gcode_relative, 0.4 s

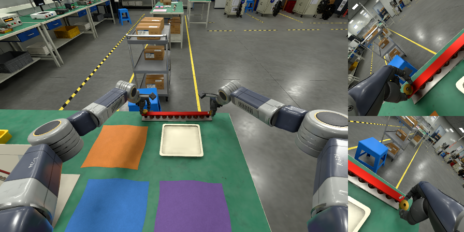R 724 -204 72, 0 0 -100, 100 -2 0, 13, tips 15 28 124, 15 66 125, 7 45 62, -10 43 56, -22 42 51. L 750 162 58, 0 0 -100, -99 17 0, 5, tips -1 -33 125, 30 -61 126, 7 -44 70, -10 -41 62, -22 -40 56. Base. Head 0 43. Camera 118 0 610, 73 0 -68, 0 -100 0

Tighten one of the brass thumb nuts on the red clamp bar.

T1 G91 G1 X0.0 Y0.0 Z0.0 A0.0 B0.0 C0.0 S0.0
T2 G91 G1 X0.0 Y0.0 Z0.0 A0.0 B0.0 C0.0 S18.3
T2 M100 (thumb) 12.9 9.5 0.0
T2 M100 (index) -11.7 -9.2 0.1
